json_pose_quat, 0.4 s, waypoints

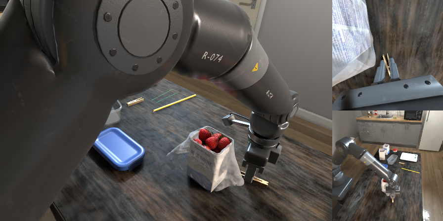R -34 -625 15, 0 0 -100, 26 -97 0, 13. Camera -142 -191 483, 57 -59 -57, -71 -70 2
{"arm": {"position": [-0.034, -0.625, 0.015], "rotation": [0.001, 0.992, 0.129, 0.000], "gripper": 0.013}}

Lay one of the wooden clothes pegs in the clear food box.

{"arm": {"position": [-0.031, -0.625, 0.075], "rotation": [0.000, 0.992, 0.124, 0.000], "gripper": 0.012}}
